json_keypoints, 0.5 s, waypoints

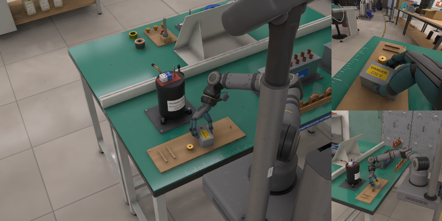R 420 32 32, -57 9 -82, 16 99 1, 44, tips 13 11 105, 20 67 106, 6 67 106. Base. Camera -506 585 1099, 69 -30 -66, -45 -89 -7
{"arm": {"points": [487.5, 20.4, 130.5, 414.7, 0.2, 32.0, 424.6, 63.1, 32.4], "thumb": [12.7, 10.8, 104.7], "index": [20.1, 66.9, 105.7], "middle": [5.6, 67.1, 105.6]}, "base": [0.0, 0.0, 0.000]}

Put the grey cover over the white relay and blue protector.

{"arm": {"points": [490.1, 17.1, 182.4, 420.2, 8.1, 82.2, 431.7, 55.6, 81.9], "thumb": [13.6, 21.6, 103.6], "index": [19.3, 60.2, 104.9], "middle": [5.4, 61.1, 104.4]}, "base": [0.0, -0.1, 0.000]}
